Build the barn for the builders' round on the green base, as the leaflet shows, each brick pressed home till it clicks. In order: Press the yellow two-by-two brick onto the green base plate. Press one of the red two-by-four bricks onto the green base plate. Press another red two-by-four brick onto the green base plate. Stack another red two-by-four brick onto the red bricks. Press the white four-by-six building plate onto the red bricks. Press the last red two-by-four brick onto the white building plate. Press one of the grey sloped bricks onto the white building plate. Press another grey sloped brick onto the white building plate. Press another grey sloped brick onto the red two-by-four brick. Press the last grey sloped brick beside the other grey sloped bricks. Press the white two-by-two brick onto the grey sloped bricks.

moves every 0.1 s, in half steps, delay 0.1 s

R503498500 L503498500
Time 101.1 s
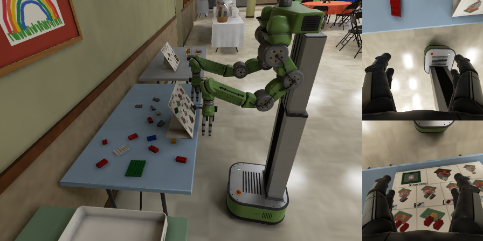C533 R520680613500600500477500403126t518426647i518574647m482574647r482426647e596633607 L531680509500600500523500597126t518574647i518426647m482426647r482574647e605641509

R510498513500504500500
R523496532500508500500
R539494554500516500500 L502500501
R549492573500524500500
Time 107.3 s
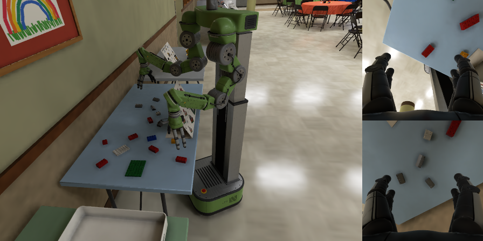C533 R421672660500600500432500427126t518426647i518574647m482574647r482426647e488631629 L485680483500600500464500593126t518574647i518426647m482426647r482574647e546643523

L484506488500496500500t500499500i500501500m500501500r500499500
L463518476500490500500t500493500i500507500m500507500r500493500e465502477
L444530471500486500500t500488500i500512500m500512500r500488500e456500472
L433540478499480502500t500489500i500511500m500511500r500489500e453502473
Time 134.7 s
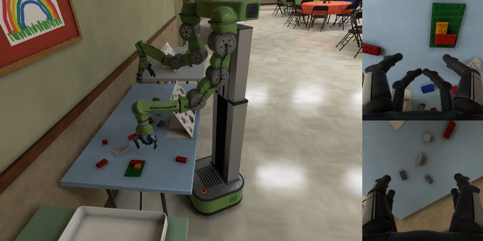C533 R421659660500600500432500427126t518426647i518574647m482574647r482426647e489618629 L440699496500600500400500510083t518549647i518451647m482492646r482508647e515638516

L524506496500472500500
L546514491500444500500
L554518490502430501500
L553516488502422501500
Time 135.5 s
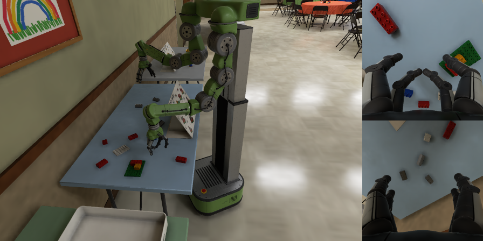C533 R422659660500600500432500427126t518426647i518574647m482574647r482426647e489618629 L455705493499600500425500433083t518549647i518451647m482492646r482508647e529644518

L542514492500418500500
L542514492501420498500
L542514492501418498500
L542514492500418500500
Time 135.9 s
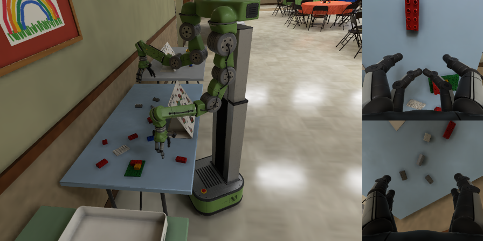C533 R421659660500600500432500427126t518426647i518574647m482574647r482426647e489618629 L464708492499600500479500402083t518549647i518451647m482492646r482508647e536646520

L543514491498418499500
L543514491501418498500
L545516492500420500500
L545516492500420500500
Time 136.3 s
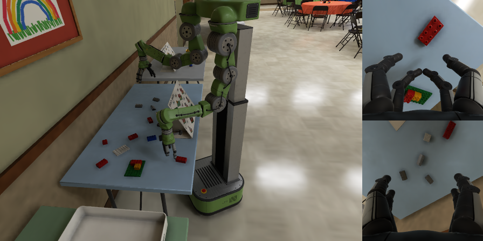C533 R421659660500600500432500427126t518426647i518574647m482574647r482426647e489618629 L473711490500600500541501409083t518549647i518451647m482492646r482508647e543647523

L550520492500418500500
L549520490500422500500
L542522492500438500500
L528520494500456500500
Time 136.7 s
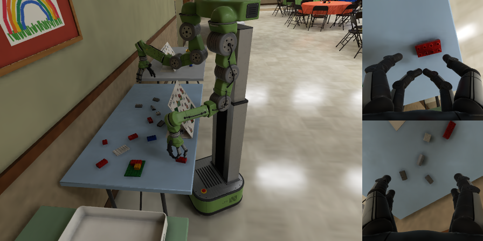C533 R421659660500600500432500427126t518426647i518574647m482574647r482426647e489618629 L483715488500600500586501449083t518549647i518451647m482492646r482508647e551648527

L515514497500476500500
L506504499500492500500
hold
hold
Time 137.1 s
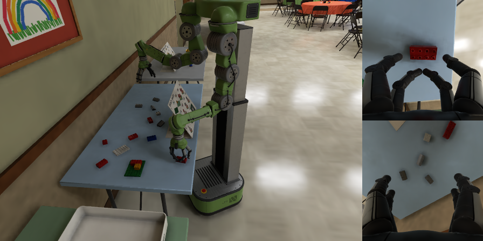C533 R421659660500600500432500427126t518426647i518574647m482574647r482426647e488618629 L487718487499600500595501468083t518549647i518451647m482492646r482508647e553648528

L504512498t500496500i500502500m500502500r500497500
L507524498t500494500i500505500m500504500r500496500
L506524499t500494500
L503520500t500495500i500505500
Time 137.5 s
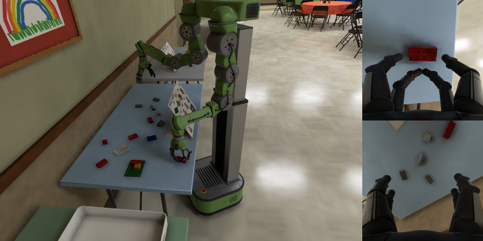C533 R421659660500600500432500427126t518426647i518574647m482574647r482426647e488618629 L487721487500600500595501468077t518546647i518452647m482493647r482507647e553649528

L500512500t500495500i500505500
Lt500495500i500505500
Lt500495500i500505500
Lt500495500i500505500
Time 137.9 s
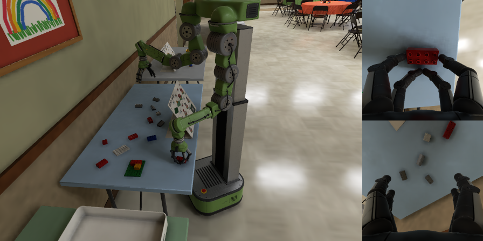C533 R421659660500600500432500427126t518426647i518574647m482574647r482426647e488618629 L487724487500600500595501468065t518539647i518458647m482493647r482507647e552649528

Lt500499500i500505500
Lt500491498i500514498m500514493r500486493
Lt500481496i500528494m500526485r500473485
Lt500472492i500538488m500535476r500465476
L504496498
L507480495498498499500t500473492i500538488m500535476r500465476
